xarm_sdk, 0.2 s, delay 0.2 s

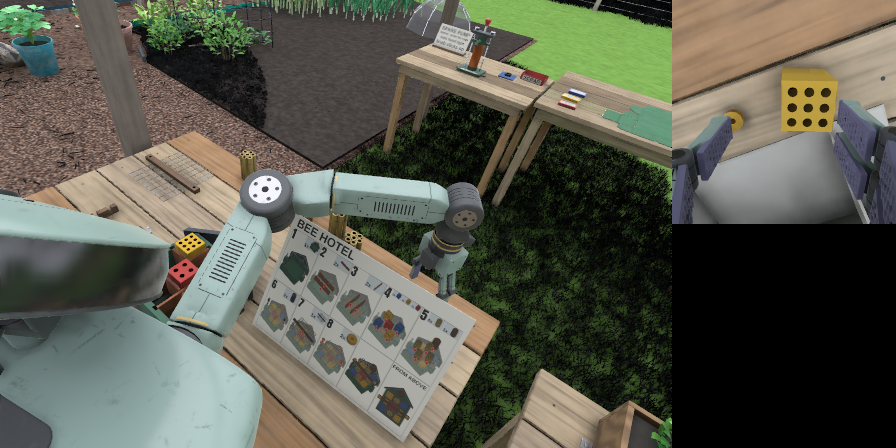R 701 -300 142, 0 0 -100, -58 -82 -1, 78. Base. Camera 96 -261 821, 69 23 -68, 40 -91 10
arm.set_servo_cartesian([701.1, -300.1, 142.2, -179.7, 0.0, -35.2])
arm.set_gripper_position(550)
base.move(0.0, 0.0, 0.0)

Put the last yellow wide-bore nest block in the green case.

arm.set_servo_cartesian([686.2, -317.9, 138.4, -180.0, 0.1, -35.5])
base.move(0.1, -0.1, 0.0)
